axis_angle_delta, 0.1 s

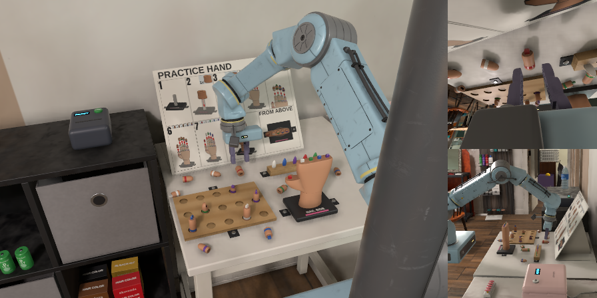R 628 94 47, -17 1 -99, -5 -100 0, 28. Base. Camera -216 359 608, 83 -23 -51, -28 -96 -3

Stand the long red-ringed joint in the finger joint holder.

position: -0.1 0.0 -0.5; rotation: -0.01 0.04 -1.00 0.3
base: 0.0 0.0 0.0
